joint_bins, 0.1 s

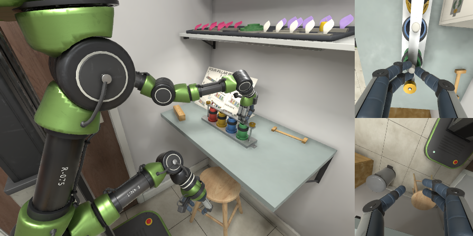R joints -8 -39 133 -41 -76 -105, 272 -272 860, 10 -3 -99, -47 88 -8, 34, tips 0 -26 146, 12 25 146, -12 25 147. L joints -29 51 48 -20 -64 -148, 728 -103 992, 0 0 -100, 100 -1 0, 1, tips 0 9 145, 12 -12 147, -12 -6 146. Torso joints 665. Base. Camera 51 -568 1484, 43 74 -52, 84 -54 -8

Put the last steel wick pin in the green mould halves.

128 128 128 128 128 128 68 128 128 128 128 128 128 128 128 128 128 128 128 128 128 128 9 128 130 128 128 126 128 128 126 128 128 128 128 128
